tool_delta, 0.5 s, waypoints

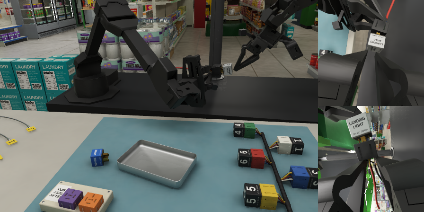R 144 227 754, 55 -8 83, 15 99 -1, 17. L 225 210 723, -53 84 11, 31 7 95, 15. Camera 1196, -2 41 91, 100 4 0

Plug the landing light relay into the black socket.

R499500500500500499490 L502500504499499501500
